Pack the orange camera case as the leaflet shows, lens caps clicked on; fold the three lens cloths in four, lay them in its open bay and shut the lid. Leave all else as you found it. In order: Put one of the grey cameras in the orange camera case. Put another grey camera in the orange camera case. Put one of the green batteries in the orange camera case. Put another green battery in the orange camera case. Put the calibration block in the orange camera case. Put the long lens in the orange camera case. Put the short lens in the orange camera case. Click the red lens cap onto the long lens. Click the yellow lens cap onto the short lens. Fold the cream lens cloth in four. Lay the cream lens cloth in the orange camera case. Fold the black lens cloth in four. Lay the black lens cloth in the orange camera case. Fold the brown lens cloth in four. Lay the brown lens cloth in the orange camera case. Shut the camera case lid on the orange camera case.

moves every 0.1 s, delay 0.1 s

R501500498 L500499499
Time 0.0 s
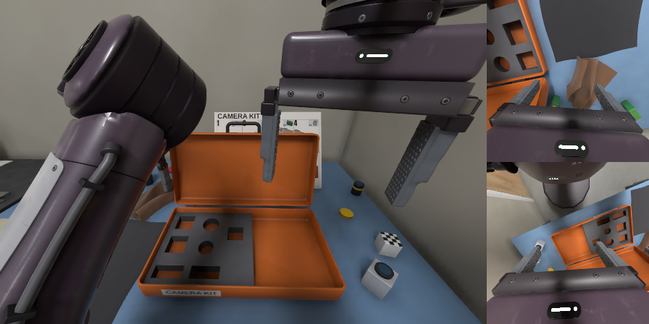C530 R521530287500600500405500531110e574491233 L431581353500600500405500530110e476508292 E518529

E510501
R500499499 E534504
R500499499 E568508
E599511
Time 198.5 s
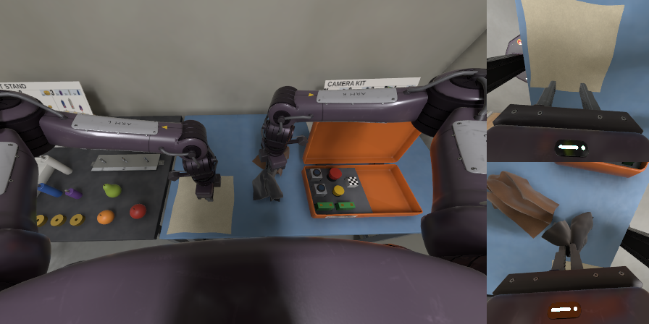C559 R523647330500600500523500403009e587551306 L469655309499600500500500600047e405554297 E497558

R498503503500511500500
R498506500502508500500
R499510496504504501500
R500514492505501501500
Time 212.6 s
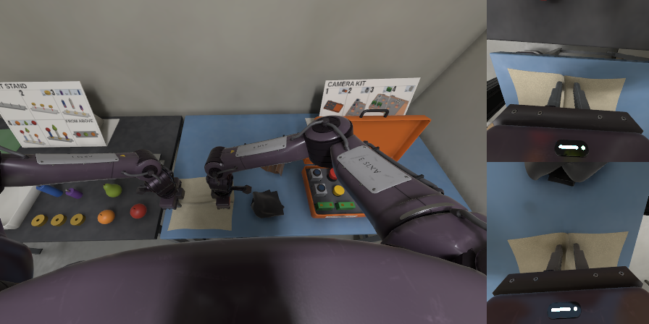C559 R481683309500600500501500400022e546577308 L432682309500600500500500600022e386562279 E497558

hold
R502501499500500500500
R502501499500500500496 L501501499500499500495
hold
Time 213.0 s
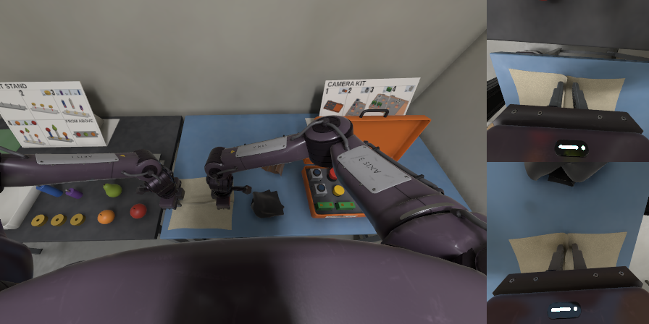C559 R481683309500600500501500400013e546577308 L432682309500600500499500600014e386562279 E497558

hold
R501501500500500500496 L501501499500500500495
hold
hold
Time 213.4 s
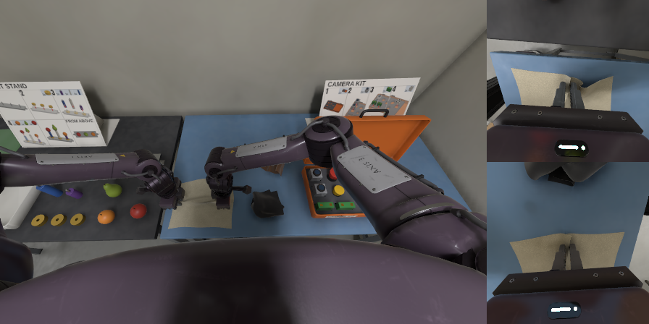C559 R481683309500600500501500400008e546577308 L432682309500600500499500600009e386562279 E497558

R502501499500500500497 L500501499500500501497
hold
R502501499500500500505 L501501499500500500500
R502501499500500500495
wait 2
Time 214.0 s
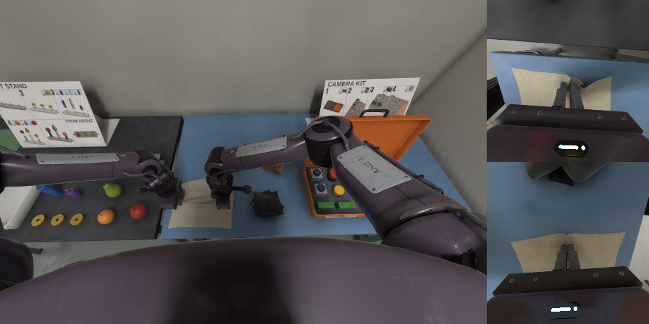C559 R481682309500600500501500400002e546577308 L432682309500600500499500600007e386562279 E497558

hold
hold
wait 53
R502494500 L500494499
R502486500 L501486499
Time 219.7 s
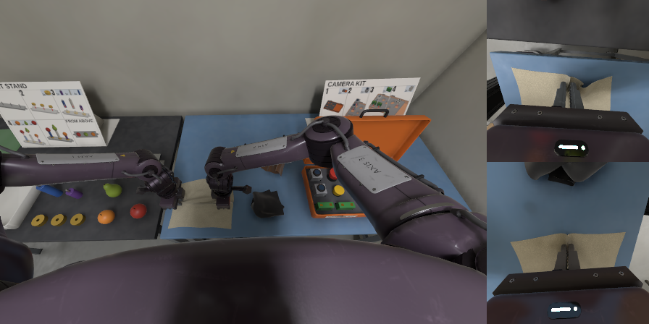C559 R481682309500600500501500400002e547577308 L432682309500600500499500600007e386562279 E497558

R502477501500499500500 L502477499500499500495
R502471501500498500500 L502471499500498500500
R503468501500498500500 L501468498
R503469502e503481506 L501468499500499500500e496485495
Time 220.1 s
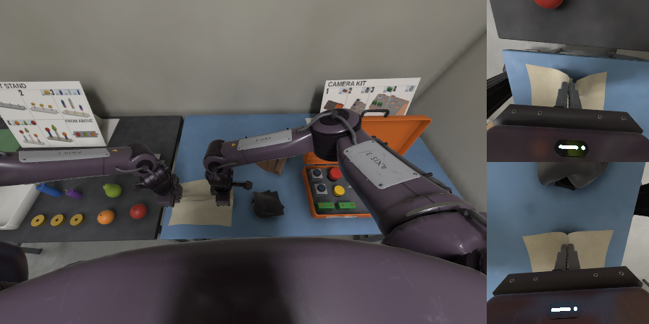C559 R482673310499600500503500400002e549573309 L433673308500600500497500600003e383558276 E497558

R501472504500498500500 L502472500500498500500
R500476507500497500500 L502476500500497501500
R499481512500494499500 L502481501500493501500
R497486516500490499500 L502487502500489500500
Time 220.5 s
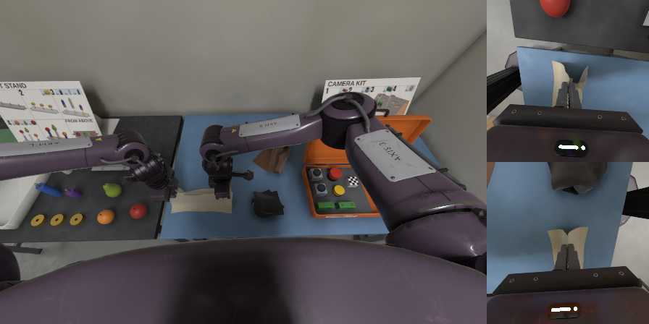C559 R482661312499600500506500400002e551565312 L433661309500600501494499600002e381552274 E497558

R495490519500488500500 L503491502500488500500
R494494521500487501500 L503493502500488500500
R495495522500487500500 L503494502500488500500
R496494521500487500500 L503495502500487500500
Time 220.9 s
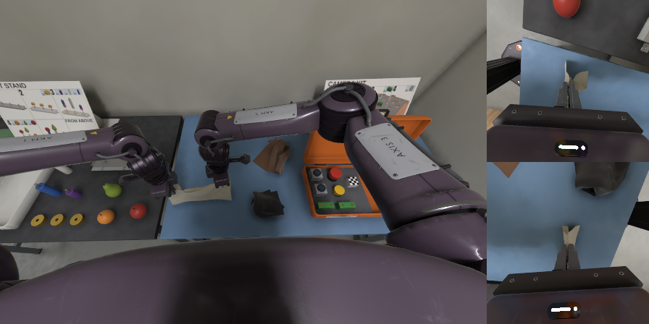C559 R479656321500600500523500403002e548561312 L434656310500600500477500597002e381551273 E497558

R495494521501487500500 L503494502500487500500
R495494522501488500500 L503494502500488500500
R494494521500488501500 L503494502500488500500
R494494522500488501500 L503494502500487500500e502497504
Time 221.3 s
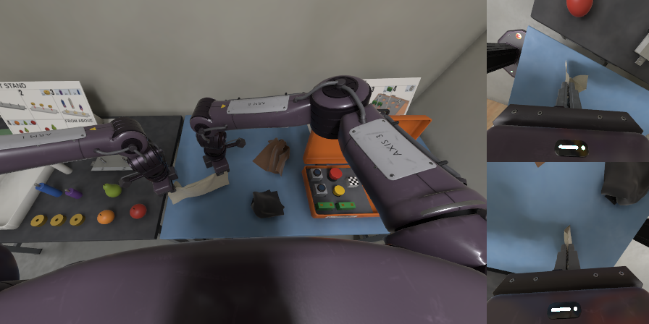C559 R477654331500600500542500409002e543558311 L434654311500600500458500591002e381551273 E497558

R495494522501488500500 L502494502500487500500e502495505
R495494521501487500500 L502495502500488500500e502497504
R496495518500488500500 L503495502500489500500e501501503
R497495516500491500500 L503495502500490500500
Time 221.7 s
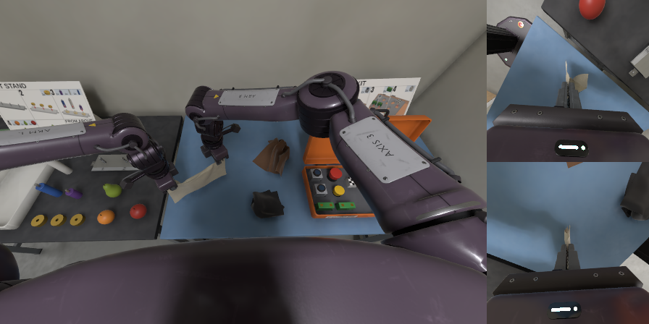C559 R474652341500600500559500419002e536555310 L435652313500600500441500581002e381550274 E497558

R498496512501493500500 L502496501500493500500
R499497507501495500500 L502497500500496500500
R500498502 L502498499500498500500
L501499499
